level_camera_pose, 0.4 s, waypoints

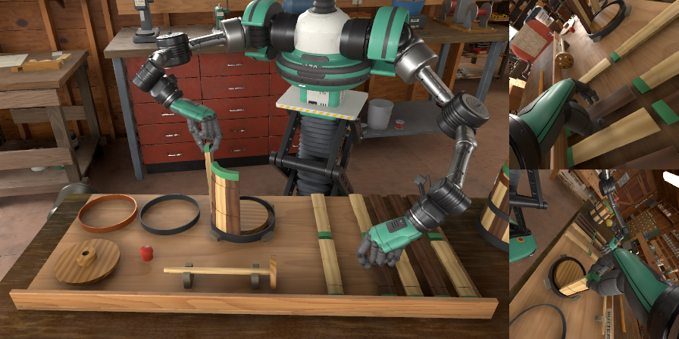R -126 458 873, 13 97 -20, 98 -15 -9, 9, tips 16 38 125, 22 62 127, 4 61 128, -10 40 66, -21 39 60. L 284 645 652, 0 100 0, 100 0 -3, 39, tips 15 -20 124, 24 -74 125, 6 -74 125, -10 -40 66, -21 -39 60. Base. Camera 1440, 0 52 86, 100 1 0
R468614468513597480598485491009t500500500i500500500m500500500r500500500l500500500 L571661413500600500600500497039t500500500i500500500m500500500r500500500l500500500 B500500500

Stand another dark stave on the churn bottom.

R468616468514597481599485496000t501514495i500495498m500492497r500500499 L571663413499600499600501497039t500499500m500501500r500500499
